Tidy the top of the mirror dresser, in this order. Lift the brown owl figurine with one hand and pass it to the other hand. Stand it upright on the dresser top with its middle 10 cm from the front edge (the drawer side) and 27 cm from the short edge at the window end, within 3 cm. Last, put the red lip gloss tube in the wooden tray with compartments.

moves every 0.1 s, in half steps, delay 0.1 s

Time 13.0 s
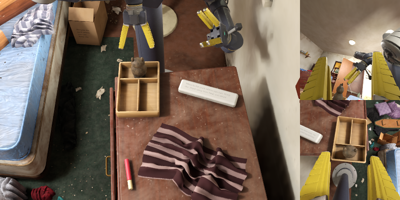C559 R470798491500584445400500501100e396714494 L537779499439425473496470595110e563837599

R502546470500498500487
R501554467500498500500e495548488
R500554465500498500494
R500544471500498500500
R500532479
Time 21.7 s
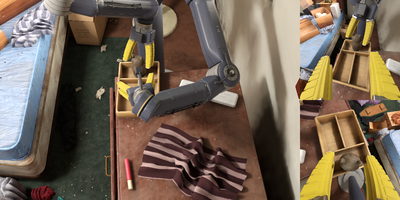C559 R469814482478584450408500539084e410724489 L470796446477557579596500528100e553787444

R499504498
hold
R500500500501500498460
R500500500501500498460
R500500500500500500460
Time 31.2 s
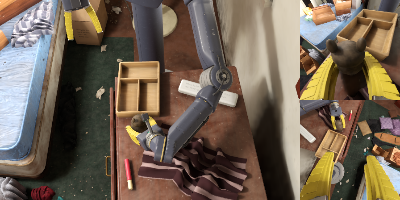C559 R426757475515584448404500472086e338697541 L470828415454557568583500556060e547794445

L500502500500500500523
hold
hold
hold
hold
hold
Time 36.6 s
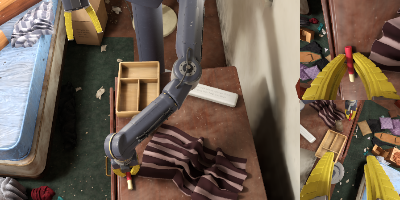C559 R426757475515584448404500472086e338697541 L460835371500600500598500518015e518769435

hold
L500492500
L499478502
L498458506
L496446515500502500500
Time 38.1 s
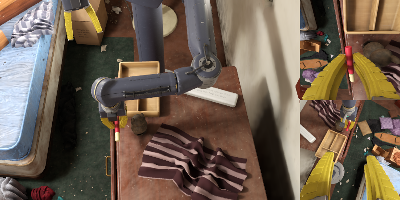C559 R426757475515584448404500472086e338697541 L450815414500600499600500508015e534763434

L525502617502506499500e527518506
L532506613502508501500e529520506
L531508602e523518507
L527506589502506499500e513516504
L519504566
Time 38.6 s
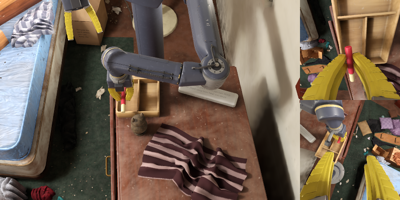C559 R426757475515584448404500472086e338697541 L456815442500600499600501502015e542768436

L511504541
L505502518
hold
L500500500502502501500
hold
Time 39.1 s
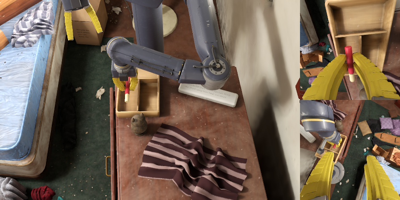C559 R426757475515584448404500472086e338697541 L459816455500600500600500500015e542770436

L500500500500500500500
hold
L500508500
L500518500
L498532499
L498542499
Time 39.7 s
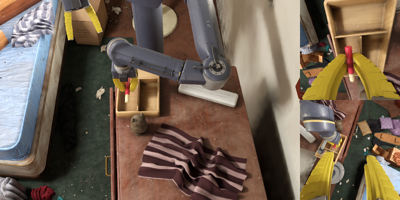C559 R426757475515584448404500472086e338697541 L459818455500600500600500499015e543771436

L500548500
L500546500
L500538500
L500528500e502522507
L499518502e501518504
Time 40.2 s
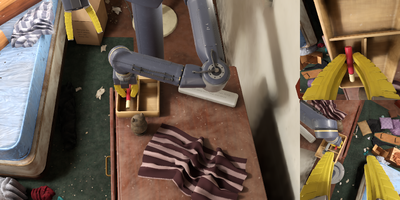C559 R426757475515584448404500472086e338697541 L459829454500600500600500499015e543777438

L500510500
L500504500
hold
hold
hold
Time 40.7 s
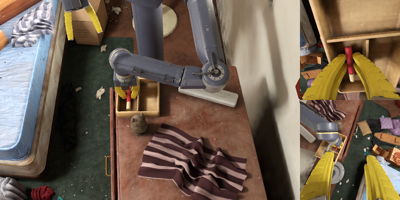C559 R426757475515584448404500472086e338697541 L459832455500600500600500499015e543780439

L500500500500500500510
L500500500500500500509
hold
hold
hold
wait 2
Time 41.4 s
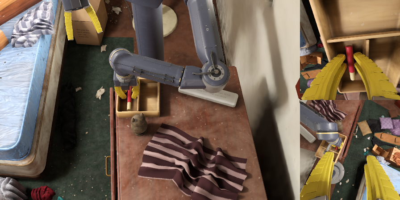C559 R426757475515584448404500472086e338697541 L459832455500600500600500499021e543780439

hold
L500496500
L500486500
L500470500
L501454498
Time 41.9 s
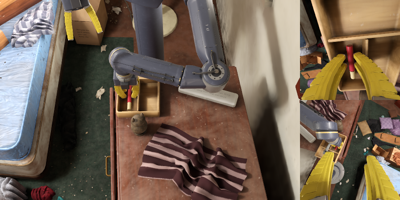C559 R426757475515584448404500472086e338697541 L459830455500600500600500499021e543779439

L500438500
L499426504e491458489
L497418510500500500511e486454490
L496416515e481450488
L494418521501500498524e476450489
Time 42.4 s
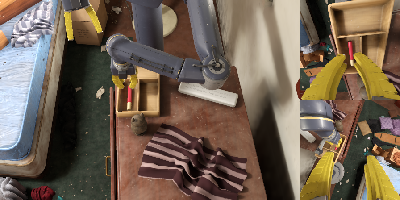C559 R426757475515584448404500472086e338697541 L459811456500600500600500500021e542768436

L492426527
L491442524502500501528
L495462517
L498478508
hold
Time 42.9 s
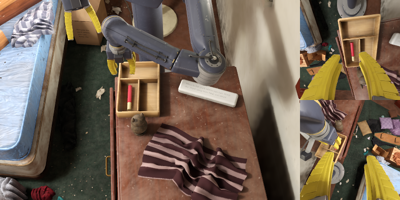C559 R426757475515584448404500472086e338697541 L457795461499600500600501499050e536758434

hold
L500502500
hold
hold
hold
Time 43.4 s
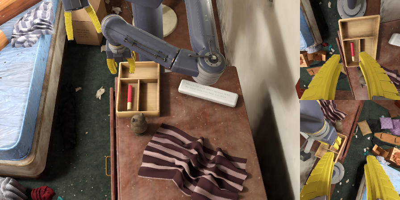C559 R426757475515584448404500472086e338697541 L457794462500600500600500499050e536757434

hold
hold
hold
hold
hold
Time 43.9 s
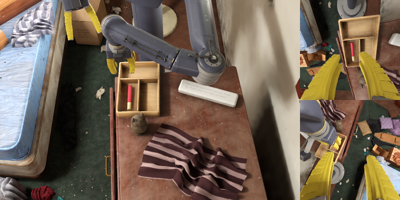C559 R426757475515584448404500472086e338697541 L457794462500600500600500499050e536757434

done
